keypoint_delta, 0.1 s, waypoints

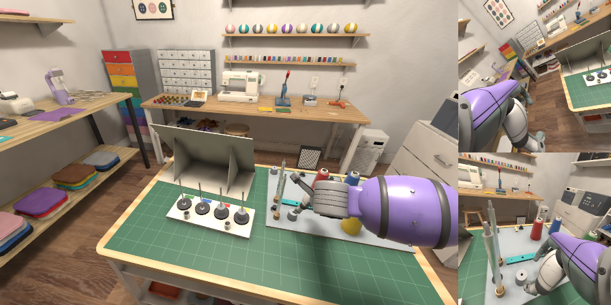R 236 460 401, -25 92 30, 78 0 63, 28, tips 15 17 124, 15 77 125, 6 44 74, -10 41 66. L -472 120 141, 0 100 0, 20 0 -98, 40, tips 15 -9 116, 15 -84 116, 7 -43 74, -10 -40 66. Base. Camera 561, 0 54 84, 100 0 0

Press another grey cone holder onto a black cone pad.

R502525510503500505497500499t500500500i500500500m500500498r500500500 L499499500502501503503501494t500500499i500500500m500500500r500500499 B500500500
